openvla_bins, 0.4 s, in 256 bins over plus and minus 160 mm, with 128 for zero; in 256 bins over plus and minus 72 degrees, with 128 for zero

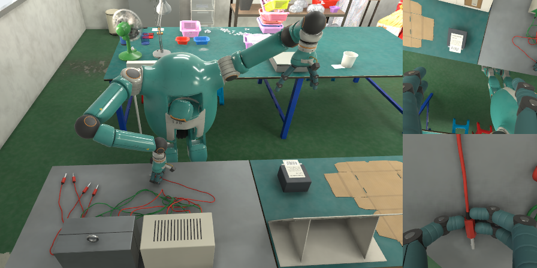R -206 223 1351, -10 74 67, -35 60 -72, 8, tips 0 -15 129, 12 7 130, -12 13 130. L 357 -180 1034, -2 76 65, -98 12 -17, 126, tips 0 75 145, 12 -74 147, -12 -74 147. Base. Camera 1052, 2 -76 -65

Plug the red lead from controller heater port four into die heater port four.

128 122 123 128 128 128 0 128 136 121 128 120 121 128 119 122 128 128 128 128 128 128 255 128 128 128 128 128 128 128 128 128 128 128 128
